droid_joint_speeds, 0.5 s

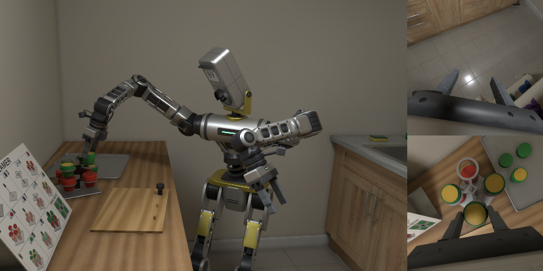R joints -20 128 10 92 -74 77 92, 428 -497 174, 6 -33 -94, -98 -19 1, 54. L joints 116 25 -119 68 -94 99 114, 572 298 179, 11 58 -81, 98 -19 0, 72. Torso joints 364. Base. Camera 1516 440 607, -90 -36 -24, -38 92 4

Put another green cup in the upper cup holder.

[-0.08, -0.04, -0.05, 0.08, -0.08, -0.14, 0.10, 0.53, 0.00, 0.00, 0.00, 0.00, 0.00, 0.00, 0.00, 0.35, 0.000, 0.000, 0.000, 0.000]
